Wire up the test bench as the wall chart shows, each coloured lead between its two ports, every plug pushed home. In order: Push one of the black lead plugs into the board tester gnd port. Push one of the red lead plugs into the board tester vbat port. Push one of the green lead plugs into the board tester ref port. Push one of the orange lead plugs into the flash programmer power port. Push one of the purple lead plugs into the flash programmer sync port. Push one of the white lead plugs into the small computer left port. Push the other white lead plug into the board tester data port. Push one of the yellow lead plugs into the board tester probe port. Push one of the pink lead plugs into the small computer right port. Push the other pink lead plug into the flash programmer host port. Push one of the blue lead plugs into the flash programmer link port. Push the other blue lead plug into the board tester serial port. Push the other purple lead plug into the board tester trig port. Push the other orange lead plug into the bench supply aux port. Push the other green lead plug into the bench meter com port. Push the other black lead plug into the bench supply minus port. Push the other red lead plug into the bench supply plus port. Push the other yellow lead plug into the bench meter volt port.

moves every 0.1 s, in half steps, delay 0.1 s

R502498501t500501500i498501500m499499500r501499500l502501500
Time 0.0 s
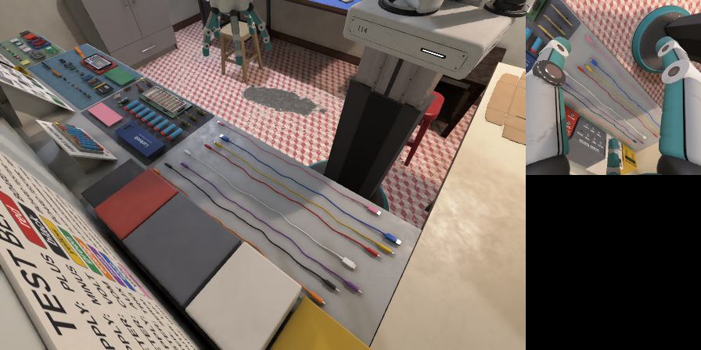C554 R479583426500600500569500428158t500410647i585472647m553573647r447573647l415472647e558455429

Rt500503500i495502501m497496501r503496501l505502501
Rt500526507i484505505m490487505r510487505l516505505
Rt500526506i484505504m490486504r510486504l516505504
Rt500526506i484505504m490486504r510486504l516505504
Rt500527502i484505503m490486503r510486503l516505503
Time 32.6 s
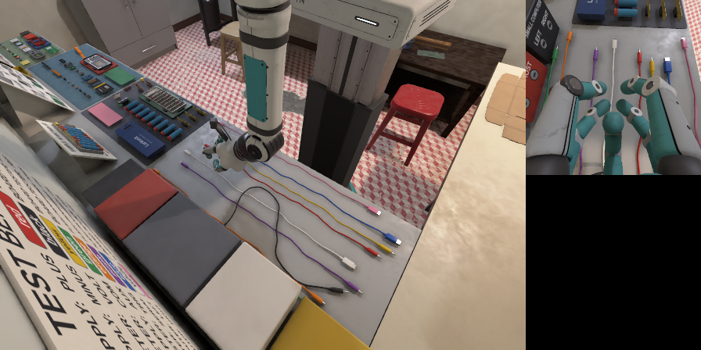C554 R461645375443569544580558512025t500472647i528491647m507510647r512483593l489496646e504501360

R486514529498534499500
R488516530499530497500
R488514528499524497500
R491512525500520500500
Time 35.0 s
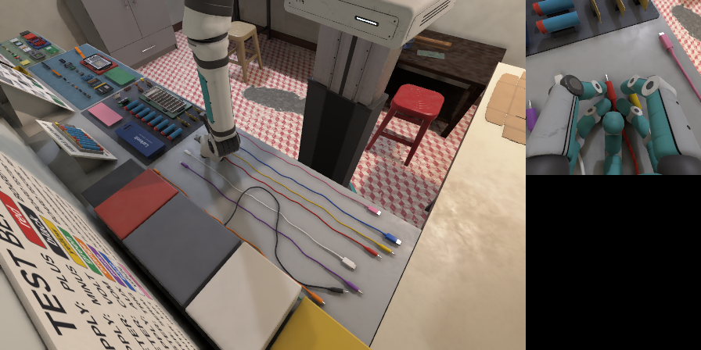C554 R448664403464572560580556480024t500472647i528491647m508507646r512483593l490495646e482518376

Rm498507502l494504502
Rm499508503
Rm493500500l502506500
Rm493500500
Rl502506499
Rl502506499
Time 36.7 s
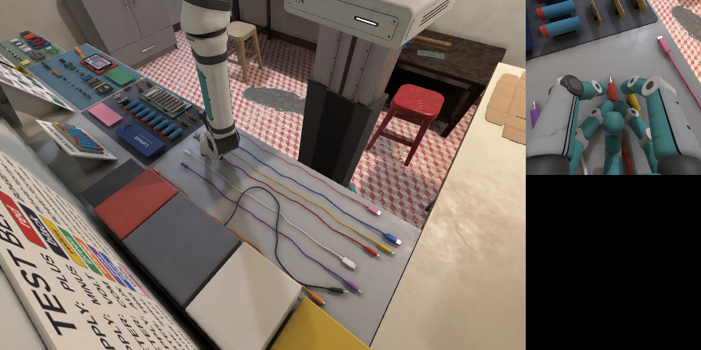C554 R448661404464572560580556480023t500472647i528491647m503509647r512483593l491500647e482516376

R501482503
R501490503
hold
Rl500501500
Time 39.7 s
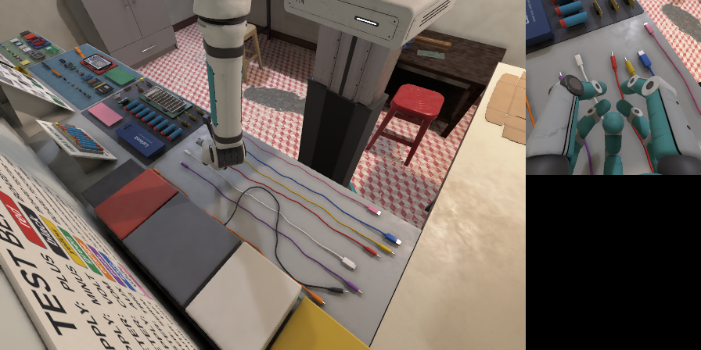C554 R456651385468571563578557475025t500472647i528491647m507510646r512483593l489496646e493508366

R495504515506500502500
R490510530513500506500
R485518550520500509500
R480524563524500510500
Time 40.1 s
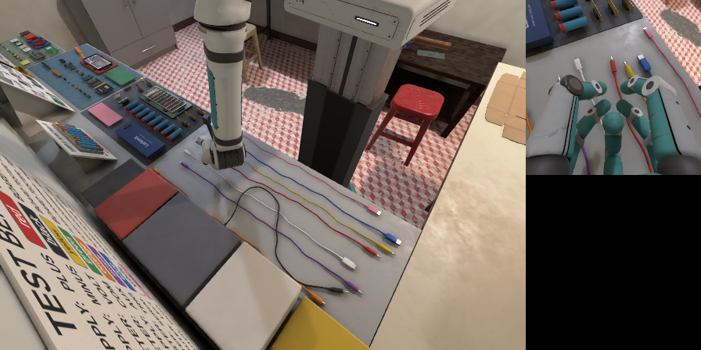C554 R455652388466567566577560478025t500472647i528491647m507510646r512483593l489496646e492511367

R476532562520500509500
R478538552513500506500
R482536534
R488530521
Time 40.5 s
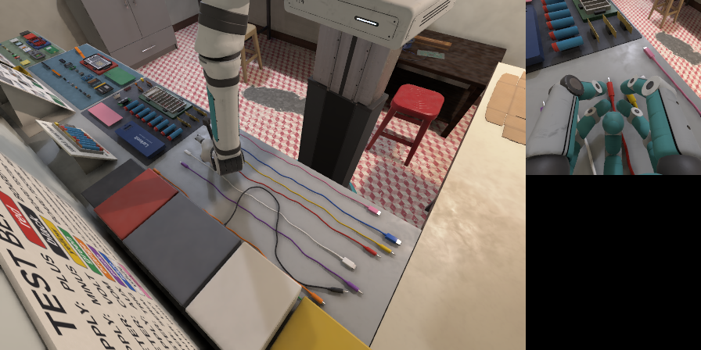C554 R450658400463555575573567486025t500472647i528491647m507510646r512483593l489496646e488524370

R494522513
R495514509
R496508505
R499506504
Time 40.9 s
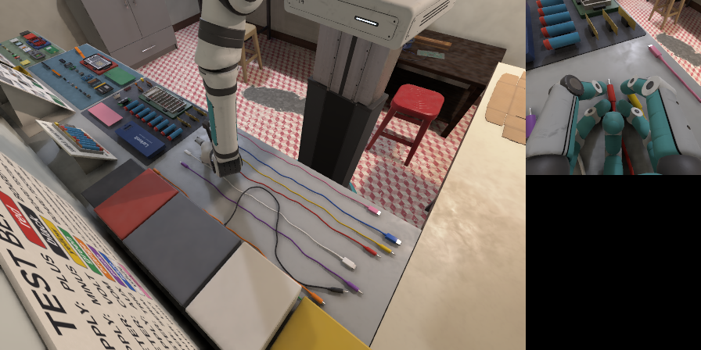C554 R448664403463555575573568487025t500472647i528491647m507510646r512483593l489496646e487530372

Rm500500501
Rm498500501l498501501
Rm497501501l497502502
Rm497502501r501500501l496503502
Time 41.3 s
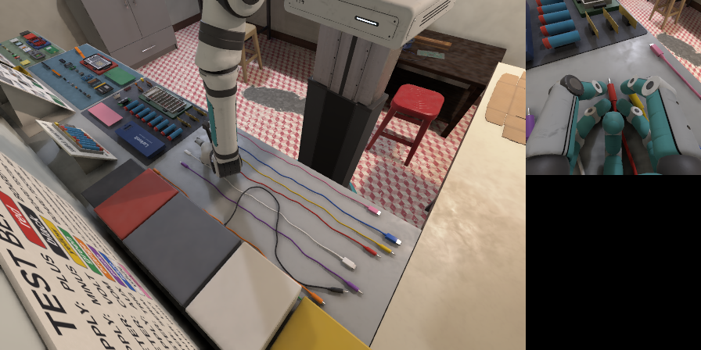C554 R447664403462555575573568487024t500472647i528491647m508508646r512483593l490496646e487531372

Rm497504501l495503502
R501500504500500500500m494501500l501505500
Rm493500499l502506500
Rr499500499
Rm493498498l502505499
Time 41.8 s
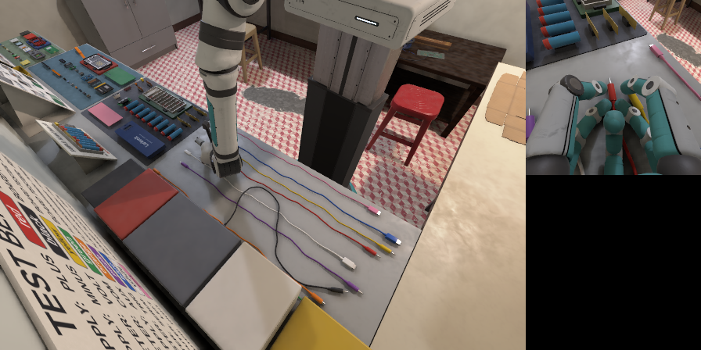C554 R447664403462554575572568487023t500472647i528491647m505507647r513483594l491497647e487530372

Rm493497497l504506498
Rm493496496l505506497
Rm494498497l506506496
R501502503500500500500
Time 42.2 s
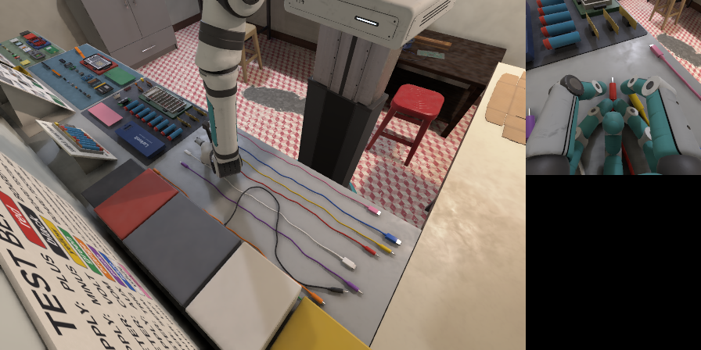C554 R447664403462554575572568487021t500472647i528491647m504506647r512483593l493498647e487531372

hold
Rm500499499
Rr501500501
Rm501500499l505506496
Rm500499499
Rm498498498l505506496
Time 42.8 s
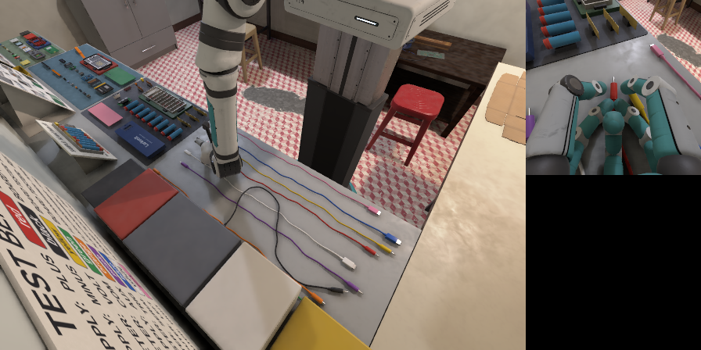C554 R447664403462554575572568488023t500472647i528491647m505506646r513483593l494498646e487531372

Rm496496497
R501498503r499500500
R501492503
R501484503m497497499
R501474503
R501472503
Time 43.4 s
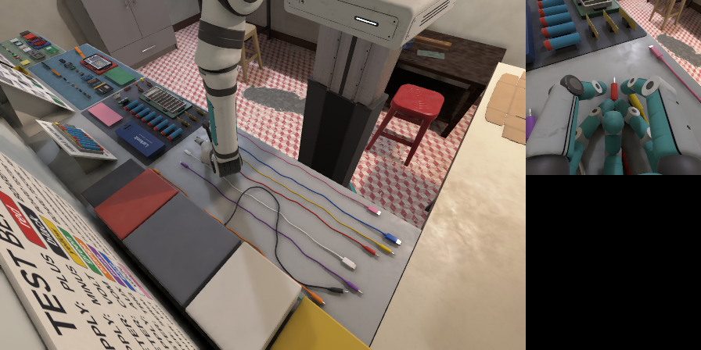C554 R447663403462554575572568487023t500472647i528491647m505507646r512483593l494499646e487529372

R499478502m497495498
R499486502m497494497
Rm497493496
hold
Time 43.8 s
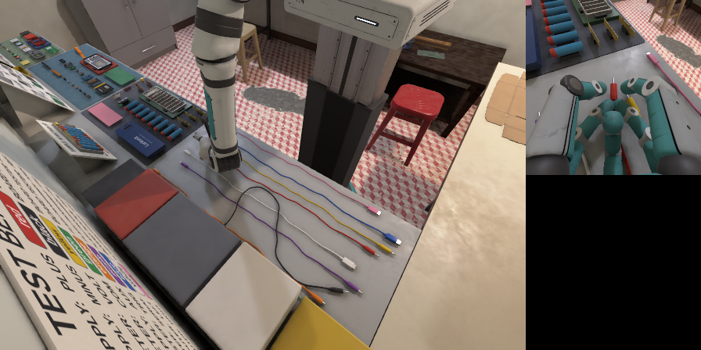C554 R447658403462554575572568487022t500472647i528491647m504507647r512483593l493499646e486525372

hold
Rm502503501l497499501
hold
Rl496500501
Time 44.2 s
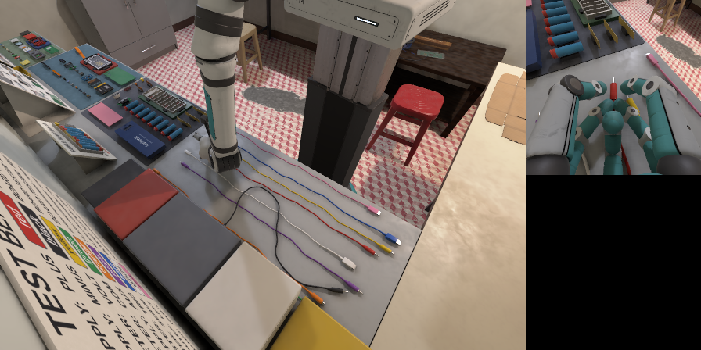C554 R447658403462554575572568487022t500472647i528491647m504507647r512483593l493498646e486525372

Rm502503501l496500501
Rm502502500l497499501
Rl498498500
hold
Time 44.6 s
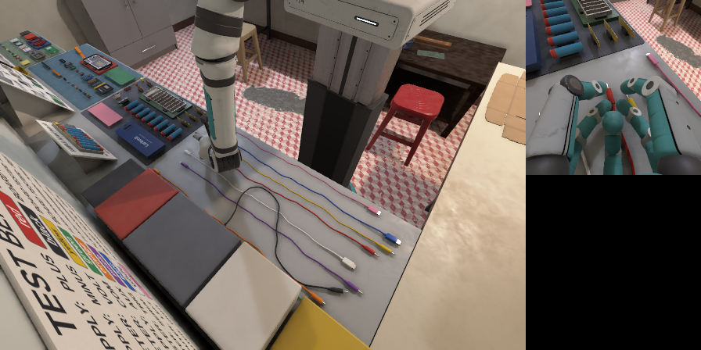C554 R447658403462554575572568487025t500472647i528491647m507510648r512483593l488498648e486525372

Rm500499499
Rl500500499
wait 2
R502494501
R501488496498500499500
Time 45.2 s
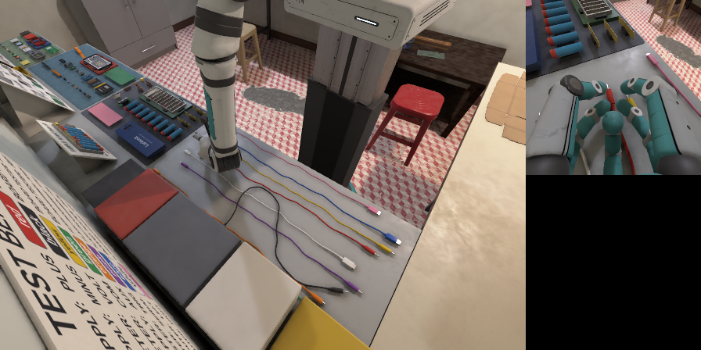C554 R447658403462554575572568487025t500472647i528491647m507510647r512483593l488497646e486525372

R503482484492502497500
R507480473489504494500
R512476460487506494500
R515476450484508492500
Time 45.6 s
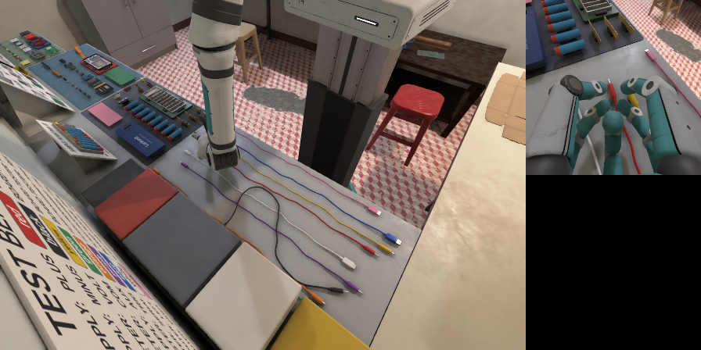C554 R449655399465559573574565482025t500472647i528491647m507509647r512483593l488497646e487520371

R514480448482508492500
R512484453484506492500
R510488465489504496500
R506492477492504497500
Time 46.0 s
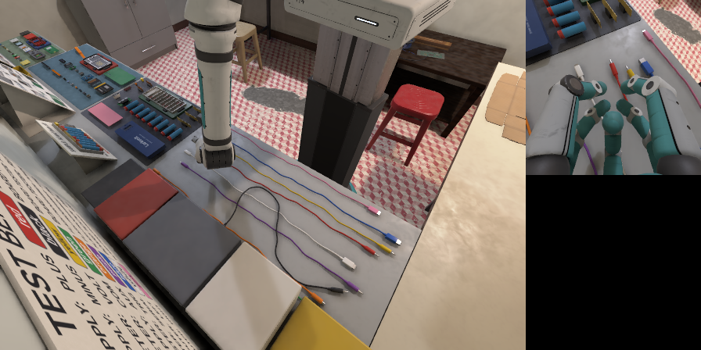C554 R452651388472569567576558472025t500472647i528491647m507509647r512483593l488497646e490511369

R503496491
hold
hold
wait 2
R499504516506500502500
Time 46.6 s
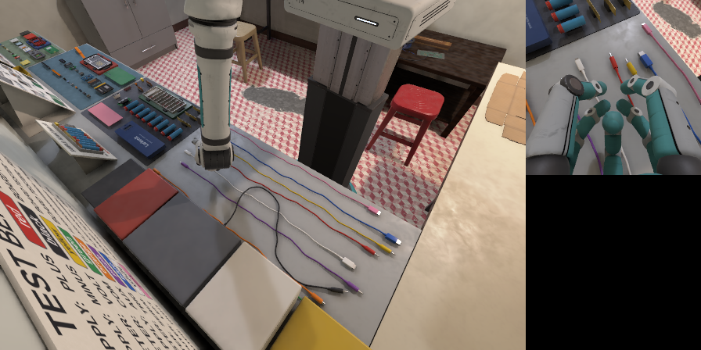C554 R452651385473571566576557469025t500472647i528491647m507509647r512483593l488497646e491510368

R496510535511500504500
R494518553518500508500
R490524564524500510500
R487534563520500509500
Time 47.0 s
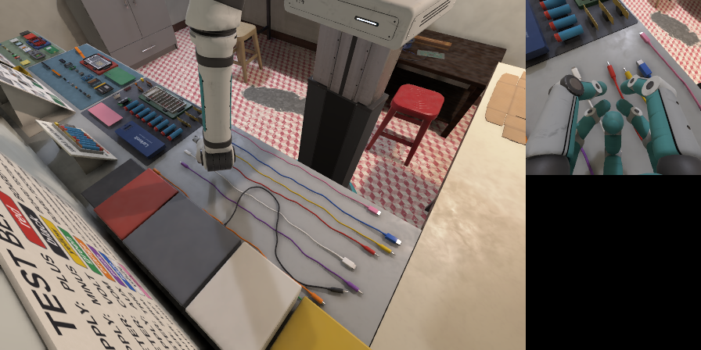C554 R452653392471564571574562474025t500472647i528491647m507509647r512483593l488497646e489515369

R482538551513500505500
R483536536508500503500
R488530521
R491522514
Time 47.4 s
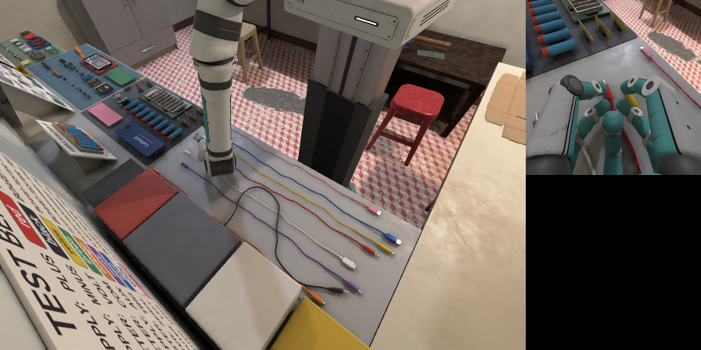C554 R448660402469555578571567481025t500472647i528491647m507509647r512483593l488497646e486527372

R495514509
R498508506
R499506502
R499504502l500500501
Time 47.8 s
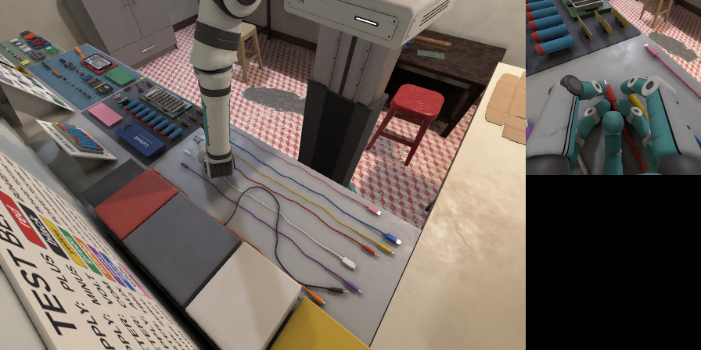C554 R447664404469554578571568481025t500472647i528491647m508509647r512483593l489496646e485531373

Rm498502500
Rm497503501r500501500l498502502
Rm496504501l496502502
Rl494503502
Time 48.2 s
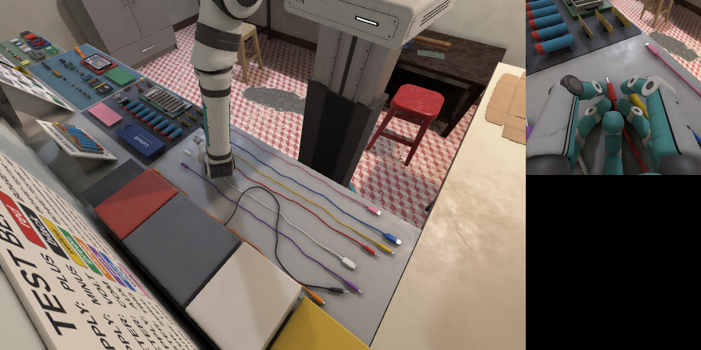C554 R446664404469554578571568481025t500472647i528491647m508508646r512483593l491496646e485532373

Rm494500500r501501501l500505501
Rm493500500l502506500
Rr500500501
Rm493499498l503507498
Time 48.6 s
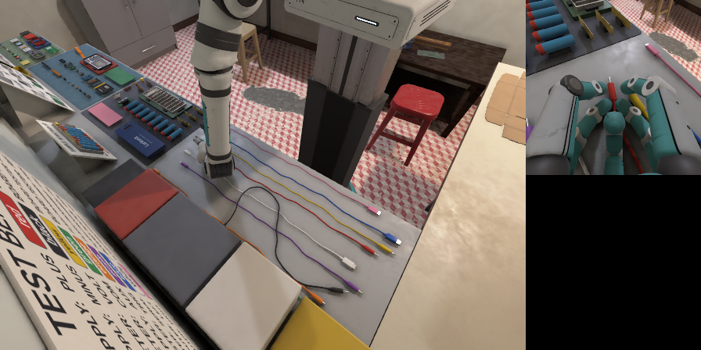C554 R446664404469554578571568481023t500472647i528491647m506507647r513484593l492497647e485532373

Rm492498497r499499500l505507496
Rm492497496r499498500
Rr499498499l504506497
Rm499499499r500500499l501500499
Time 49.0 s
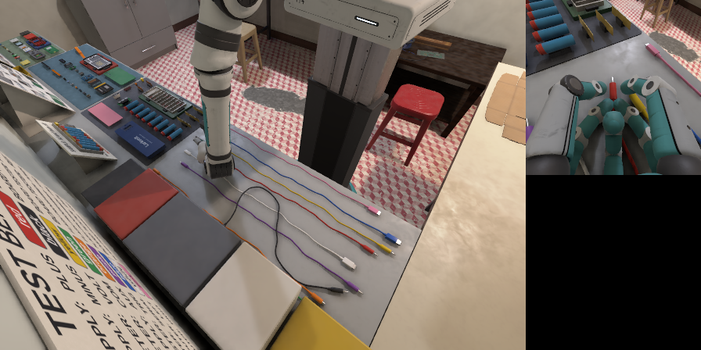C554 R446664404469554578571568481022t500472647i528491647m505506647r512483593l493498646e485532373

Rm499500499r501501500
Rl500501499
Rm498501499
Rm496500499r500501502l501503499
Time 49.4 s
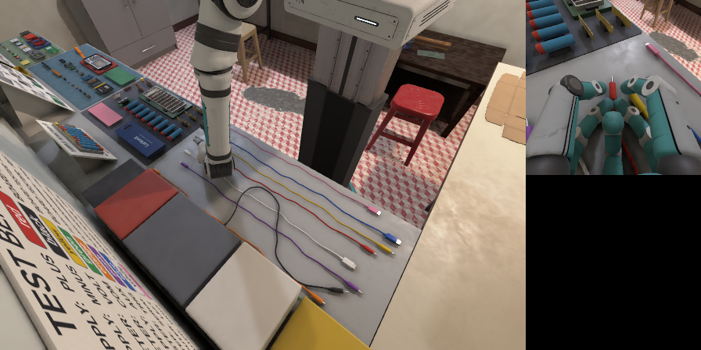C554 R446664404469554578571568481022t500472647i528491647m505506646r513483592l493497646e485532374

Rm494500498l502504498
Rm493499497r499502503l503505498
R501496503
R501490503
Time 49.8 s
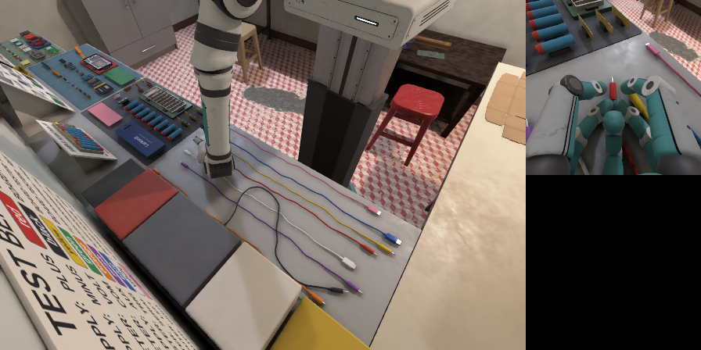C554 R446664404469554578571568481022t500472647i528491647m504506646r513483594l493498646e485532374

R501480503m499498500r500499499l502500500
R501472503m500495499l504498499
R501474503m500493497l506497497
R501480503m499496498l505497497
